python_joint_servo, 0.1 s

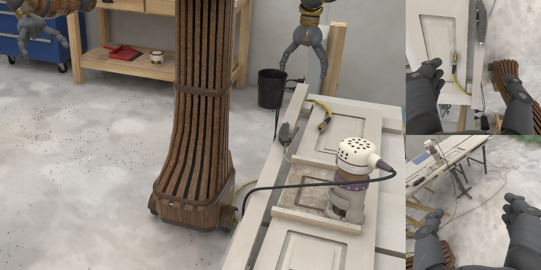R joints 26 25 78 75 -77 39, 681 -266 1117, 45 72 -52, 78 -61 -17, 116, tips 0 -68 146, 23 65 147, 0 65 147, -23 65 147. L joints -19 85 106 -101 72 -73, 416 530 1080, 2 1 -100, 1 -100 -1, 117, tips 0 68 145, 23 -66 147, 0 -66 147, -23 -66 147. Torso joints 944. Camera 1917 706 1611, -84 -29 -47, -34 94 3
right.servo_j([0.457, 0.442, 1.356, 1.308, -1.335, 0.675])
right.gripper.move(0.116)
right.move_thumb(0.000, -0.068, 0.146)
right.move_index(0.023, 0.065, 0.147)
right.move_middle(0.000, 0.065, 0.147)
right.move_ring(-0.023, 0.065, 0.147)
left.servo_j([-0.328, 1.481, 1.852, -1.763, 1.258, -1.269])
left.gripper.move(0.117)
left.move_thumb(0.000, 0.068, 0.145)
left.move_index(0.023, -0.066, 0.147)
left.move_middle(0.000, -0.066, 0.147)
left.move_ring(-0.023, -0.066, 0.147)
torso.move(0.944)

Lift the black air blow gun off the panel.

right.servo_j([0.456, 0.443, 1.360, 1.308, -1.336, 0.678])
right.gripper.move(0.100)
right.move_thumb(0.000, -0.060, 0.145)
right.move_index(0.023, 0.055, 0.146)
right.move_middle(0.000, 0.055, 0.146)
right.move_ring(-0.023, 0.055, 0.146)
left.servo_j([-0.248, 1.350, 1.811, -1.893, 1.293, -1.297])
left.gripper.move(0.100)
left.move_thumb(0.000, 0.060, 0.145)
left.move_index(0.023, -0.055, 0.147)
left.move_middle(0.000, -0.055, 0.147)
left.move_ring(-0.023, -0.055, 0.147)
